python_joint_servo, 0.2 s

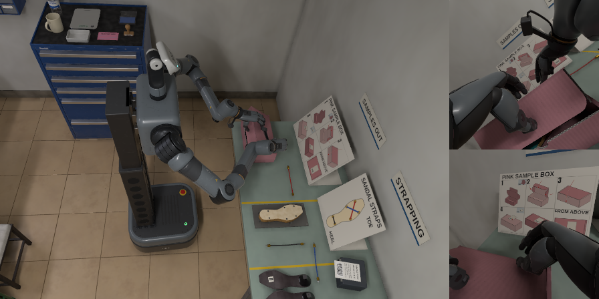R joints 42 36 -63 89 23 -34 95, 652 18 117, 7 64 -77, 99 -10 0, 15, tips 17 33 123, 25 64 125, 6 64 124, -13 40 67. L joints 31 54 -66 123 -10 -66 84, 540 88 161, 36 -3 -93, -93 8 -36, 58, tips 17 -8 124, 27 -82 124, 6 -83 124, -16 -83 121. Torso joints 742. Base. Camera 80 -969 1543, 16 55 -82, 98 -15 9
right.servo_j([0.735, 0.627, -1.096, 1.545, 0.396, -0.593, 1.659])
right.gripper.move(0.015)
right.move_thumb(0.017, 0.033, 0.123)
right.move_index(0.025, 0.064, 0.125)
right.move_middle(0.006, 0.064, 0.124)
right.move_ring(-0.013, 0.040, 0.067)
left.servo_j([0.541, 0.946, -1.152, 2.146, -0.170, -1.159, 1.470])
left.gripper.move(0.058)
left.move_thumb(0.017, -0.008, 0.124)
left.move_index(0.027, -0.082, 0.124)
left.move_middle(0.006, -0.083, 0.124)
left.move_ring(-0.016, -0.083, 0.121)
torso.move(0.742)
base.move(0.000, 0.000, 0.000)

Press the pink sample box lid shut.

right.servo_j([0.723, 0.625, -1.095, 1.553, 0.381, -0.597, 1.665])
right.gripper.move(0.022)
right.move_thumb(0.016, 0.026, 0.125)
left.servo_j([0.501, 0.931, -1.177, 2.093, -0.277, -1.111, 1.523])
left.gripper.move(0.054)
left.move_thumb(0.017, -0.012, 0.124)
